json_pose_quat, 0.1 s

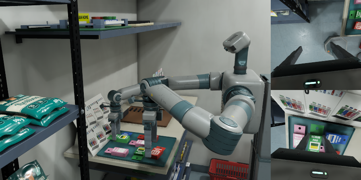R 748 2 74, 0 -1 -100, -7 -100 1, 57. L 443 461 267, 0 0 -100, 0 -100 0, 128. Base. Camera 262 1459 788, 23 -94 -26, -97 -23 -2
{"right": {"position": [0.748, 0.002, 0.074], "rotation": [0.004, 0.999, -0.035, 0.002], "gripper": 0.057}, "left": {"position": [0.443, 0.461, 0.267], "rotation": [0.001, 1.000, 0.001, -0.001], "gripper": 0.128}, "base": [0.000, 0.000, 0.000]}

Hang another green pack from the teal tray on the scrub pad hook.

{"right": {"position": [0.729, -0.067, 0.099], "rotation": [0.002, 0.999, -0.035, 0.005], "gripper": 0.055}, "left": {"position": [0.443, 0.460, 0.267], "rotation": [0.000, 1.000, 0.001, -0.001]}}
